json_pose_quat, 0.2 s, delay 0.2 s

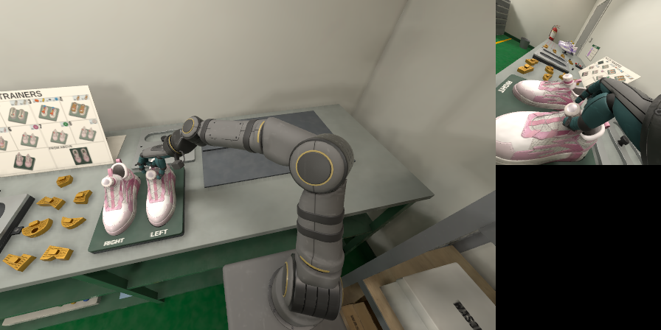R 426 356 955, -12 38 -92, 40 86 30, 22, tips 13 16 105, 13 64 106, 5 37 60. Base. Head -12 48. Camera 17 143 1387, 66 -14 -74, -21 -98 0
{"arm": {"position": [0.426, 0.356, 0.955], "rotation": [0.098, -0.192, -0.961, -0.176], "gripper": 0.022, "thumb": [0.013, 0.016, 0.105], "index": [0.013, 0.064, 0.106], "middle": [0.005, 0.037, 0.060]}, "base": [0.000, 0.000, 0.000], "head": [-0.209, 0.837]}

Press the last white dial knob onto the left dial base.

{"arm": {"position": [0.422, 0.355, 0.959], "thumb": [0.013, 0.015, 0.105], "index": [0.013, 0.063, 0.106], "middle": [0.005, 0.037, 0.062]}}
